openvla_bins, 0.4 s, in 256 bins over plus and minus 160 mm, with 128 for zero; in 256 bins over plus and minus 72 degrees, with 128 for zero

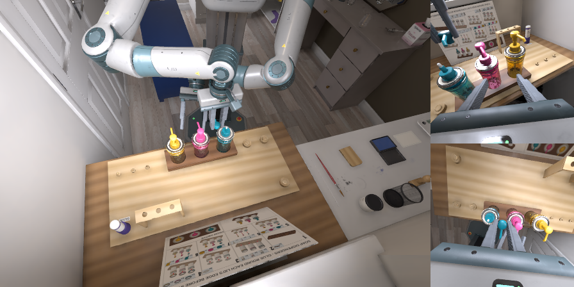R 6 -69 707, -6 49 87, -96 22 -19, 24. L -97 -68 840, -9 99 4, -100 -9 0, 82. Base. Camera 1656, 5 -49 -87

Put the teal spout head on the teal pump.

154 128 142 128 128 128 1 129 128 128 128 128 128 163 128 128 128
